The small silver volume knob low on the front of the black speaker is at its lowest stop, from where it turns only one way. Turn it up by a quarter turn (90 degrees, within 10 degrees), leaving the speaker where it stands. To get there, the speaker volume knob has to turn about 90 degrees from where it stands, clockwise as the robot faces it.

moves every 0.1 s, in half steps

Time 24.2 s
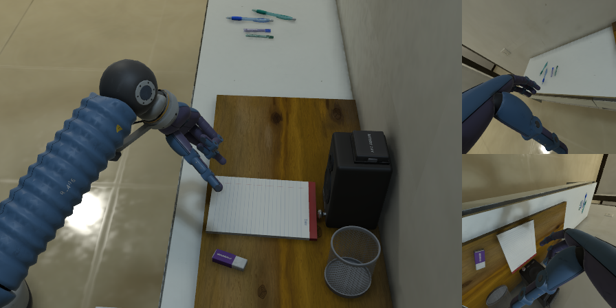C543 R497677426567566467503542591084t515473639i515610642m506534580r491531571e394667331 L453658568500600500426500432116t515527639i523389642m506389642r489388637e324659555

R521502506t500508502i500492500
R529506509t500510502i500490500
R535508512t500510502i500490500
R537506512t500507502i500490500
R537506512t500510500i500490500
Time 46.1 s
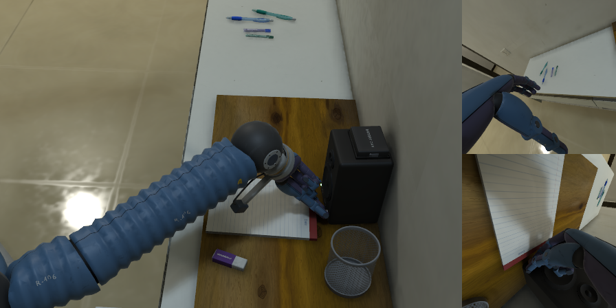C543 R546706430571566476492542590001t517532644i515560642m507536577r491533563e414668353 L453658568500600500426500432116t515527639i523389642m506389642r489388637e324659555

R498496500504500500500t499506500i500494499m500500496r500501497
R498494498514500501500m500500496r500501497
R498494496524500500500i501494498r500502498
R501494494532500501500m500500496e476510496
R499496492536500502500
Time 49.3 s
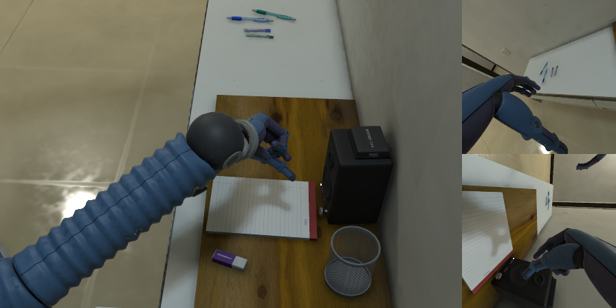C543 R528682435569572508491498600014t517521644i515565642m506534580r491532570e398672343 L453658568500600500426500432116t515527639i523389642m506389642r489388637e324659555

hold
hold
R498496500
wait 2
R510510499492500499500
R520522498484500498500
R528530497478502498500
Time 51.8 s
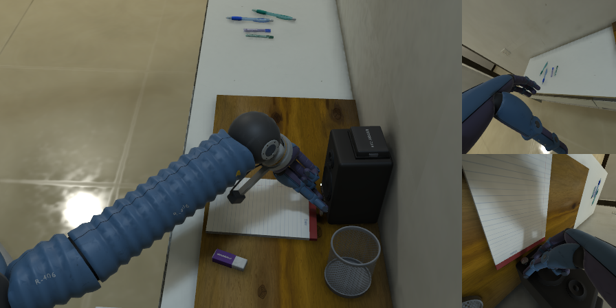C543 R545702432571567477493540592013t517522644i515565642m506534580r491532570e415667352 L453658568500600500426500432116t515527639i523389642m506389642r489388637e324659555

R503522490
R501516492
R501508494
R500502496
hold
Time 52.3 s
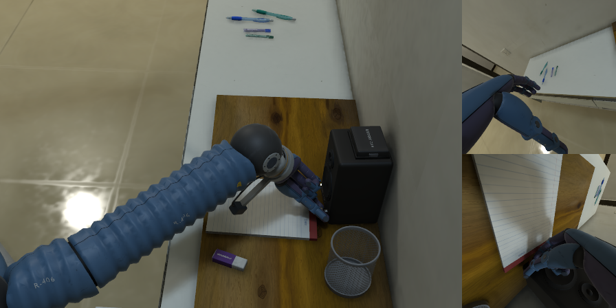C543 R546707430571567477493539592013t517522644i515565642m506534580r491532570e414668351 L453658568500600500426500432116t515527639i523389642m506389642r489388637e324659555

R498496500t499496499
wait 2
Rt499503499i500497500
Rt499505498i500495500
Rt498505498i500495500
Rt498504498i500495500m500500502
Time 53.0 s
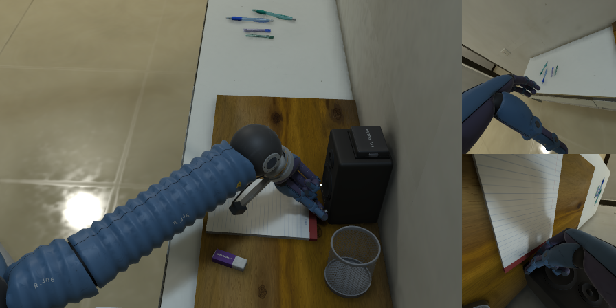C543 R546707430571567477493539592004t517530644i515561642m506535580r491532570e414668351 L453658568500600500426500432116t515527639i523389642m506389642r489388637e324659555

Rt498502499i500497499m500500501
Rt499507499i501492497m500500499r500500498
Rt499512499i501486495m500500497r500500496
Rt499514498i501485494m500500496
Rt499515499i502484494m501500496r500501496
Rt499512499i502487495m501500496r500501496
Rm500500496
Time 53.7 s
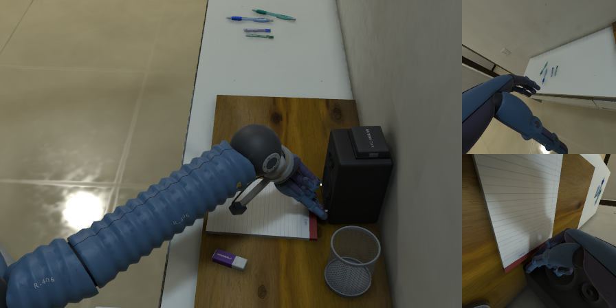C543 R546707430571567477493539592001t517532644i515560642m506536577r491532565e414668351 L453658568500600500426500432116t515527639i523389642m506389642r489388637e324659555

Rt499513499i501486495m500500496r500501497
Rm500500496r500501497
R498496500504500500500
R498494498512500499500t499514499i502485495m500500496r500501497
R498494496520500500500
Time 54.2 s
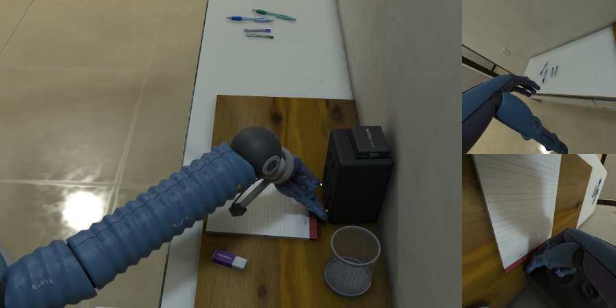C543 R546707430571567479493536593000t517533644i514559642m506536574r491534560e413668351 L453658568500600500426500432116t515527639i523389642m506389642r489388637e324659555

R498494496526500501500t499514499m500500496r500502498
R501494494528500501500
R500494496524500500500
R500496496516500500500m501500496
hold
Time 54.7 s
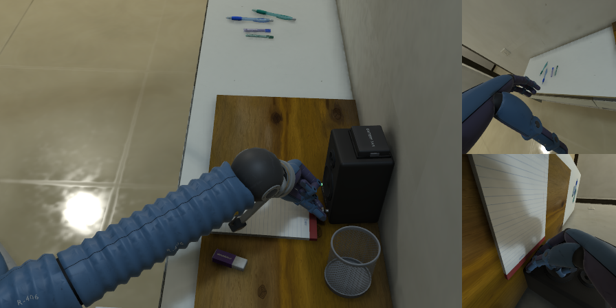C543 R545707430570571494493516599000t517533644i515558642m506536572r491536558e409670348 L453658568500600500426500432116t515527639i523389642m506389642r489388637e324659555

hold
Rt499511499i501490496m500500497
Rt500504500i501496499m500500499
R500494500t500499500i500501500m500499500
Rm501500500
Rt500499500m500500499
Rt499499500i500501500m500500499
Rt499497501i500503500
R498496500t498490501i500507500m500500502r500498504
Rt498488500i500507500m500499504r500498506
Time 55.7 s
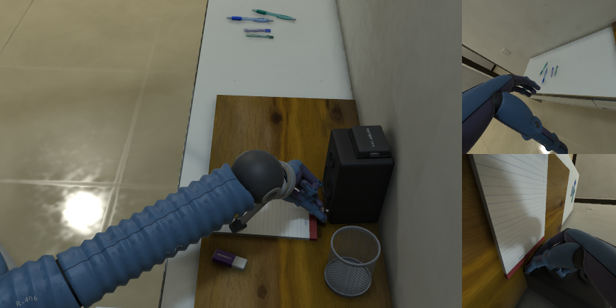C543 R546707430570571494493515599007t518528645i515564642m506535572r491535559e408670348 L453658568500600500426500432116t515527639i523389642m506389642r489388637e324659555

Ri500504500m500500506r500498507
R498494500t498495500i500499500m501499504r500498507
R498488502t498498500m501500503r500498506e501504508
R494478503i500497500m500500503e499502506
R485458511
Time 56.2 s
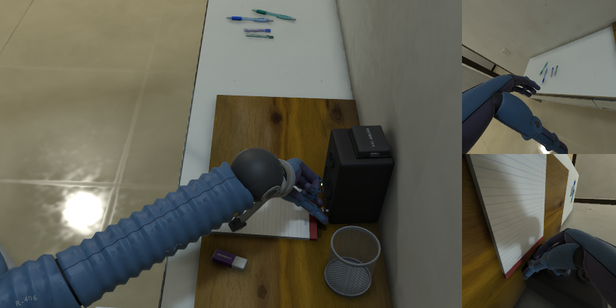C543 R545705430570571494493515599015t517519645i515566642m506533577r491532569e408670348 L453659568500600500426500432116t515527639i523389642m506389642r489388637e324659555

R474438516r500500501
R460428522e492502495
R449426529m501501502e488508499
R444432533m500501503e488508503
R449444529e490508503
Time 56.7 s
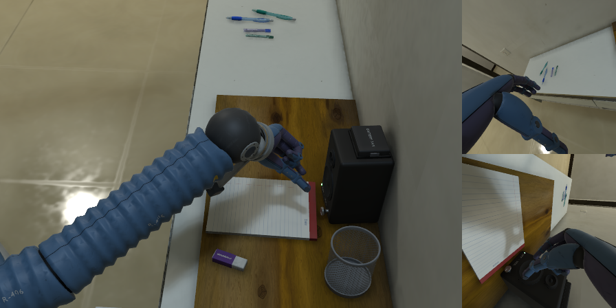C543 R534689436570571494493515599015t517519645i515565642m506533578r491532570e406670347 L453659568500600500426500432116t515527639i523389642m506389642r489388637e324659555

R460458522t498499499e492506503
R470472515t499499499e496504504
R483480510e498502504
hold
R496494502
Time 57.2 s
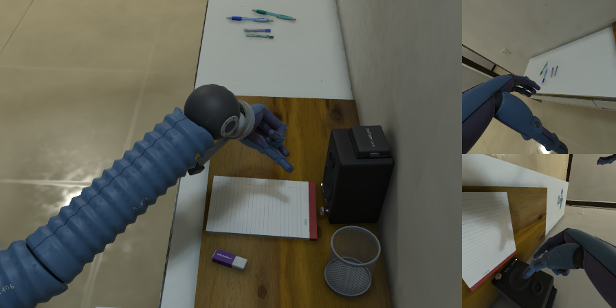C543 R528682440570571494493515599014t516521644i515565642m506534579r491532570e404671347 L453658568500600500426500432116t515527639i523389642m506389642r489388637e324659555

hold
hold
hold
hold
hold
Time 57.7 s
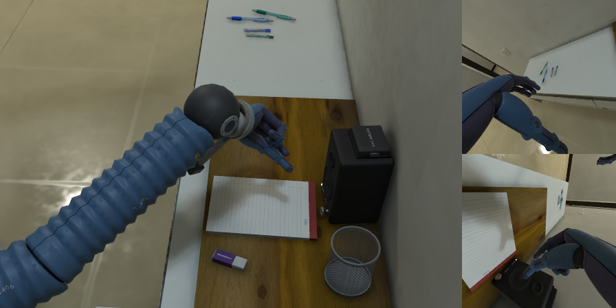C543 R527682440570571494493515599014t516521644i515565642m506534579r491532570e404671347 L453658568500600500426500432116t515527639i523389642m506389642r489388637e324659555

hold
hold
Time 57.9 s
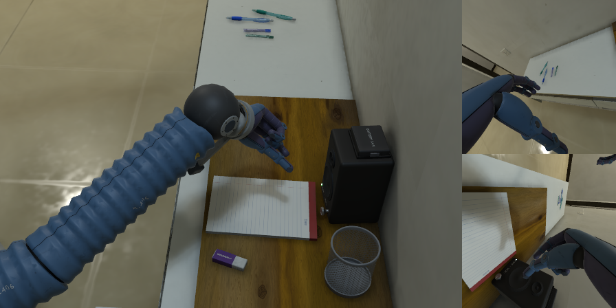C543 R528682440570571494493515599014t516521644i515565642m506534579r491532570e404671347 L453658568500600500426500432116t515527639i523389642m506389642r489388637e324659555

Rm500501502
hold
hold
Rm500500502
done
